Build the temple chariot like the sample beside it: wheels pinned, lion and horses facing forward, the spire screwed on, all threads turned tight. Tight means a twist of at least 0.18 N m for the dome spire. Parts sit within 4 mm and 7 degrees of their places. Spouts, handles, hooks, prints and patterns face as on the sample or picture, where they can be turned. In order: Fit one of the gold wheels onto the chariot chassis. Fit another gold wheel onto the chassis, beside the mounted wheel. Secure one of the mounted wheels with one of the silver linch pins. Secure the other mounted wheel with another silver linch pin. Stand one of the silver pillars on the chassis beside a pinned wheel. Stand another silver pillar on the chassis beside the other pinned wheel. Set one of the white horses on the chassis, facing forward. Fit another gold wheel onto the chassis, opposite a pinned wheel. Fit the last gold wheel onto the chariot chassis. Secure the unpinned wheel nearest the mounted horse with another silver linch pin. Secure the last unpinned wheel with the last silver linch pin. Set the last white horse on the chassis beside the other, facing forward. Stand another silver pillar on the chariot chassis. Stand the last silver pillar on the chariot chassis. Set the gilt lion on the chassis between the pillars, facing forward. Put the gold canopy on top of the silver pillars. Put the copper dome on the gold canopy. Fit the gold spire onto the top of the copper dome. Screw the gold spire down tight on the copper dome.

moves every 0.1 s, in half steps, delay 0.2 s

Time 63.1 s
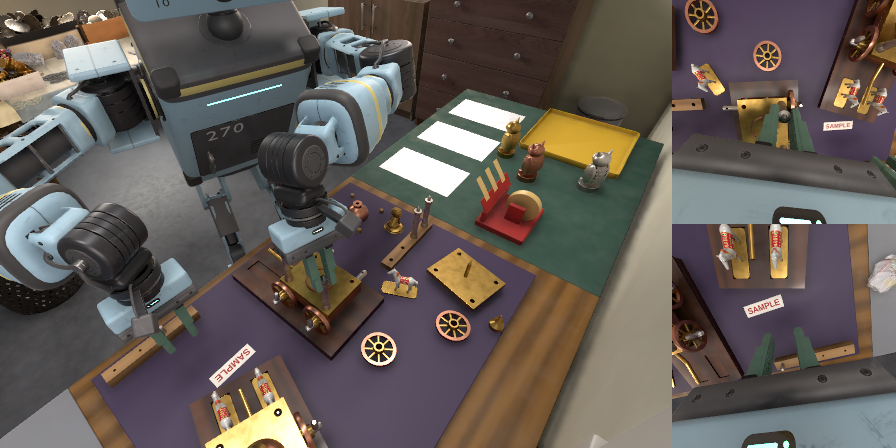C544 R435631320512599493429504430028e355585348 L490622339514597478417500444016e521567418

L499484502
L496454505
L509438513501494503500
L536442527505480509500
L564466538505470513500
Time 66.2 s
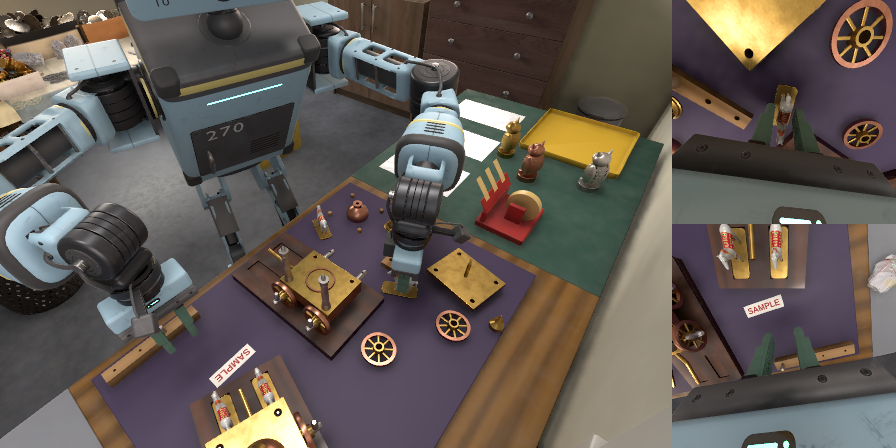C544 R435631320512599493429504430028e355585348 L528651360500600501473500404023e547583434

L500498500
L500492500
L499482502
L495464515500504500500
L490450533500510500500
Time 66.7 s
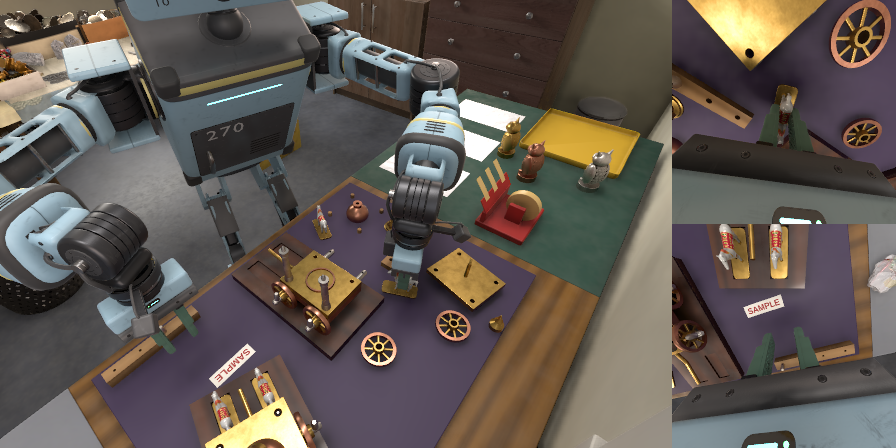C544 R435631320512599493429504430028e355585348 L528650360500600501473501404014e547583434

L473442554500514500500
L452446571500516500500e531462538
L434456573500516500500e523462532
L421466567502516501500
L408474557502518501500
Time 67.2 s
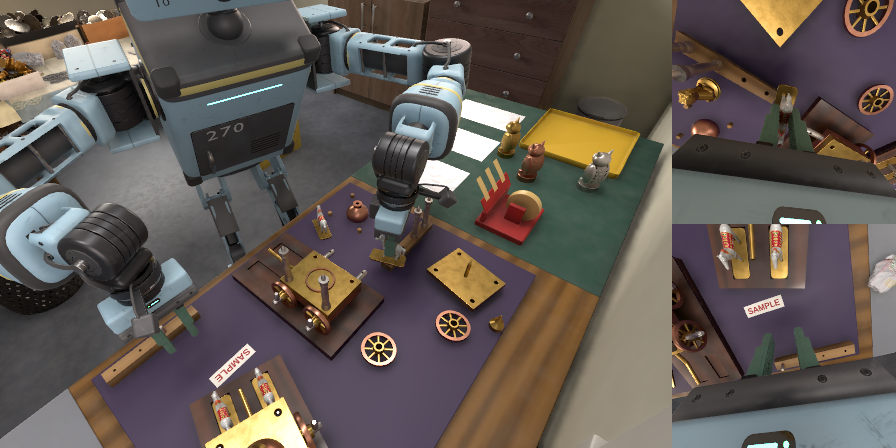C544 R435631320512599493429504430028e355585348 L520637373500600500462500407014e553575441

L400484547502518501500
L394494535502518501500
L393502524502518501500
L392514510500518500500
L395524498500516500500e441504442
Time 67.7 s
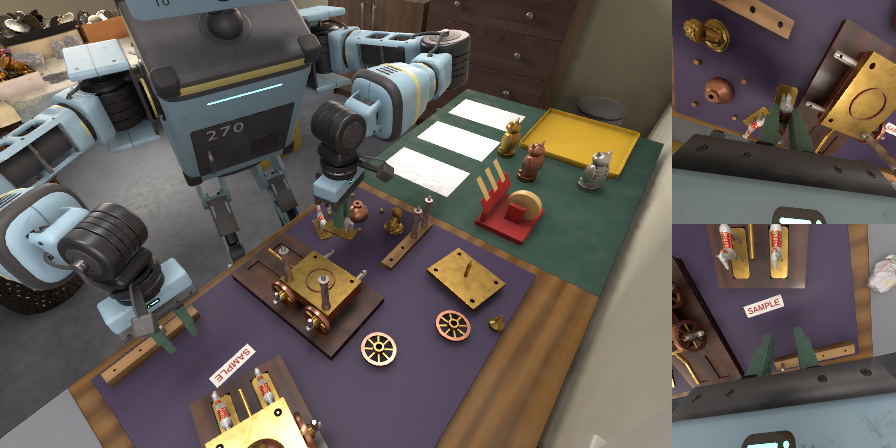C544 R435631320512599493429504430028e355585348 L494632386500600501448501415014e552571440

L405536486501516503500
L423544476499514502500
L449546477500510500500
L473538483500508500500
L491522491
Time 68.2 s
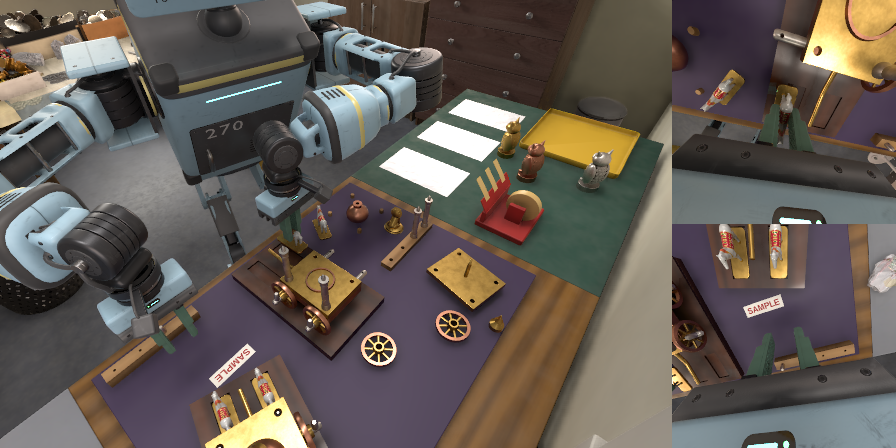C544 R435631320512599493429504430028e355585348 L469641384500600501436501423014e536574425

hold
hold
hold
L500502500
L500504500497498501500
L500504500
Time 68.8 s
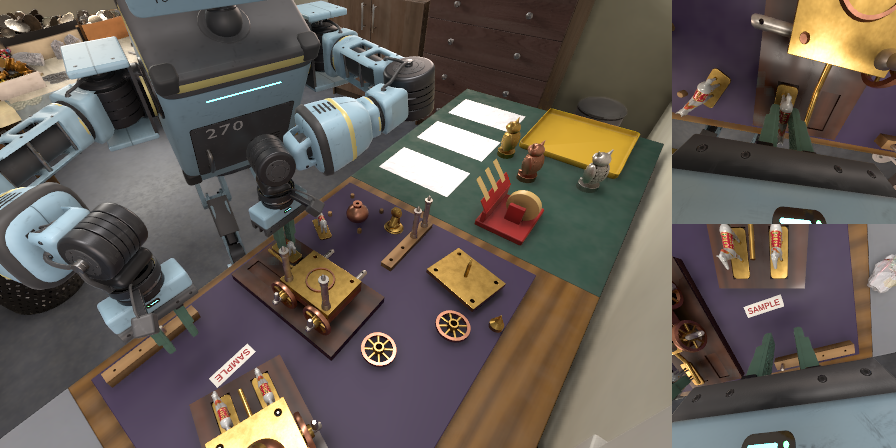C544 R435631320512599493429504430028e355585348 L467644382500600501434500425014e532577423

L500504500
L500504500
L500504500
L500504500
L500504500
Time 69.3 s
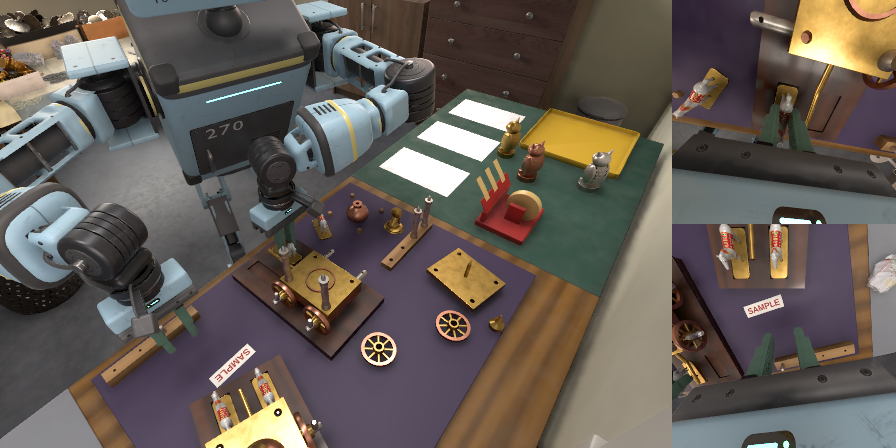C544 R435631320512599493429504430028e355585348 L467646382499600500435499424014e533578423

L500506500
L500506500
L500504500
hold
hold
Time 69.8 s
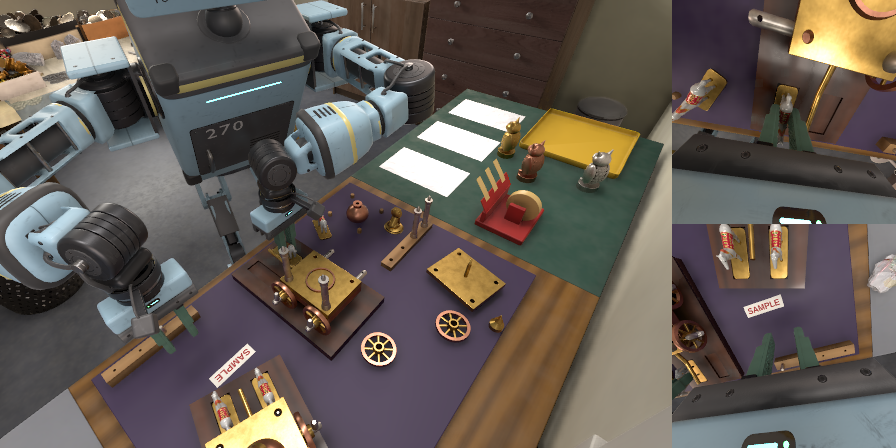C544 R435631320512599493429504430028e355585348 L467647382499600500435499424014e533579423

L500502500500500500512
hold
hold
hold
L500484500
L500458500
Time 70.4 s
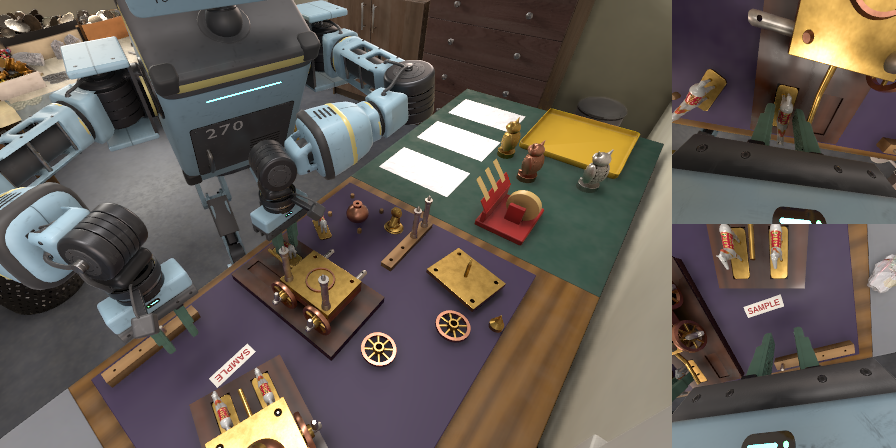C544 R435631320512599493429504430028e355585348 L467647382499600500435499424026e533579423

L518444490500498496500
L550448472499492488500
L578456459497486483500
L592460452495484482500
L598464448493484481500
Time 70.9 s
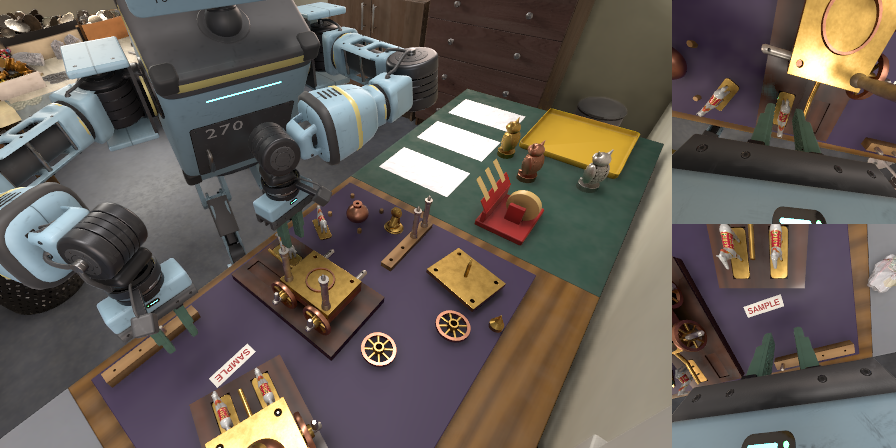C544 R435631320512599493429504430028e355585348 L474637378505600499438502422026e534573424

L599470446494482480500
L600474444494482480500
L600480444493484481500
L602486445491484481500e497488501
L604494444491484481500e491490496
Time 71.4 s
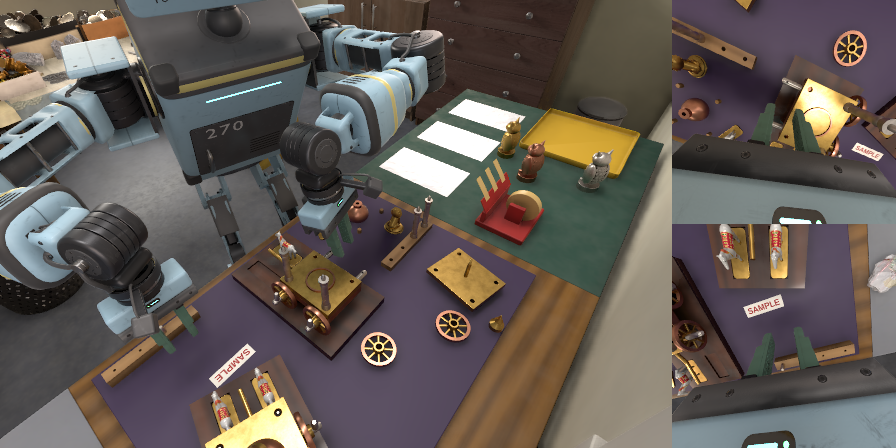C544 R435631320512599493429504430028e355585348 L501628363523597496452507413026e536567426

L603502443491486481500e490504493
L603512443489486480500e488516488
L599530446489484482500
L593546450489484482500
L582562456489486482500
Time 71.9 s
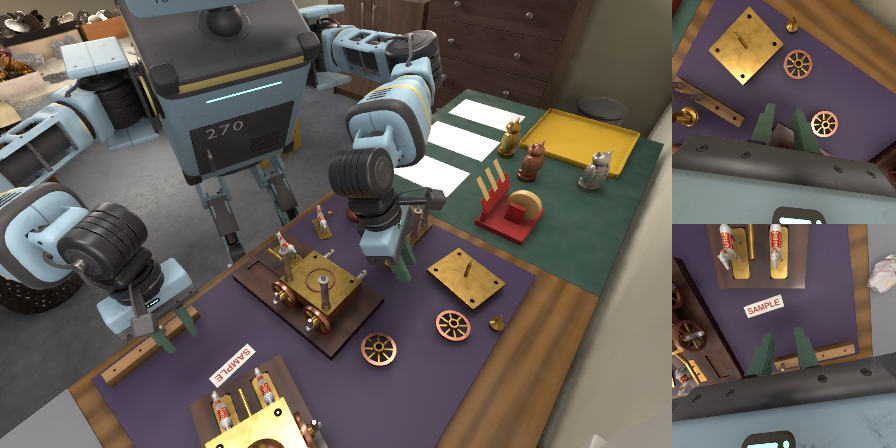C544 R435631320512599493429504430028e355585348 L529628348540591493466507406026e534567425

L565572464487488481500
L547574473488490483500
L529564485492492490500
L512544492494496493500
L502520496
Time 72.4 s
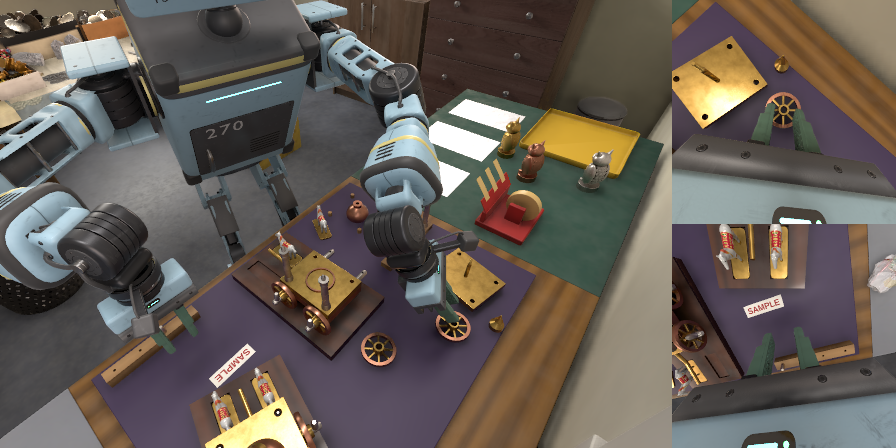C544 R435631320512599493429504430028e355585348 L547645339554583490479502402026e527580419

hold
hold
hold
L500502500500502500540
L500504500500502500540
L500504500500502500540
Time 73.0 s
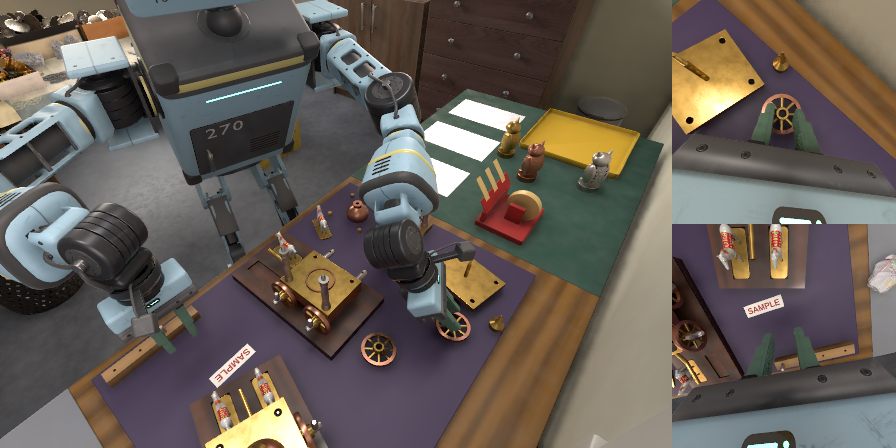C544 R435631320512599493429504430028e355584348 L548649338556582489480501402026e525584418

L501506498500500500540
L503508499500500500540
L502510501500500500532
L504514500
L504520500
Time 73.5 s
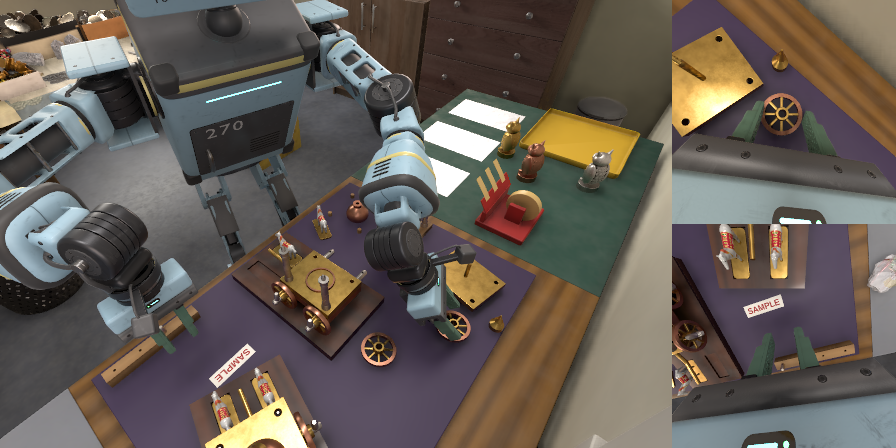C544 R435631320512599493429504430028e355585348 L549651338556582488479501402061e525585418

L504522500
L504520500
L503512499
L501504498
hold
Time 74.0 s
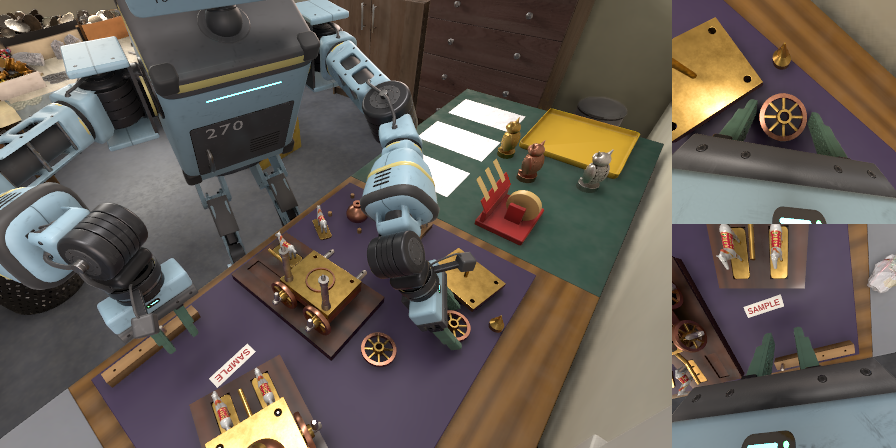C544 R435631320512599493429504430028e355585348 L550656338556582488479501402072e523588418

hold
L500500500500500500460
L500500500500500500460
L500500500500500500460
L500500500500500500490
